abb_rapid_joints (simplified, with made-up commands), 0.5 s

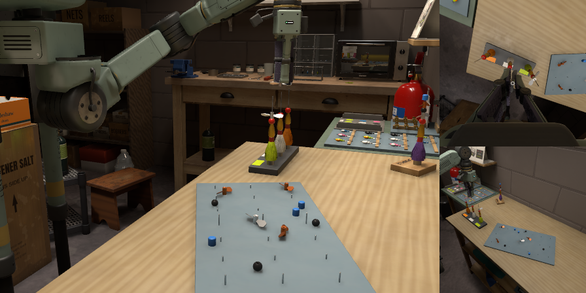R joints -63 113 67 86 66 113 144, 694 130 217, -1 -1 -100, 6 -100 1, 7. Torso joints 602. Base. Camera 597 -918 310, -5 97 -25, 100 5 0
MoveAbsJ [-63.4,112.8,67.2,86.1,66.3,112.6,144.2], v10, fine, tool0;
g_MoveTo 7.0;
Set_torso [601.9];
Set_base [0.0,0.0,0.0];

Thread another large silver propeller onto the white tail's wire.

MoveAbsJ [-63.9,112.1,67.7,86.4,67.8,112.0,148.2], v30, fine, tool0;
g_MoveTo 0.1;
